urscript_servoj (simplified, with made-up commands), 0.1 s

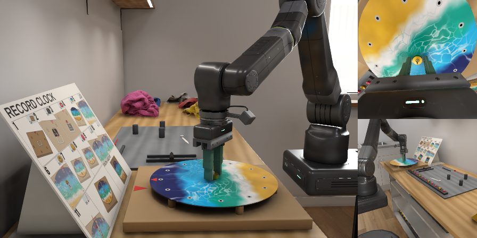R joints -46 46 70 0 64 -98, 507 374 63, 0 0 -100, 58 81 0, 33. Torso joints 413. Base. Camera 607 1142 344, -2 -98 -19, -100 3 0
servoj([-0.8082, 0.8024, 1.2158, -0.0017, 1.1232, -1.7135])
rq_move(179)
set_torso([0.413])
set_base([0.000, 0.000, 0.0000])

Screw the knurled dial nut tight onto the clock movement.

servoj([-0.8084, 0.8032, 1.2143, -0.0022, 1.1245, -2.0795])
rq_move(216)
set_base([0.000, 0.000, 0.0001])
